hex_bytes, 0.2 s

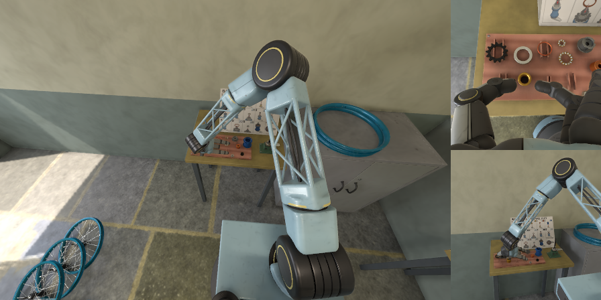R -109 814 656, 9 81 58, 99 0 -15, 33, tips 0 -29 158, 30 124 157, 0 27 160, -30 124 157. Camera 867, 0 79 61, 100 0 0

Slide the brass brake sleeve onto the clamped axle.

7D67FE8E0800800800C8A800800800800800800800800800800800800
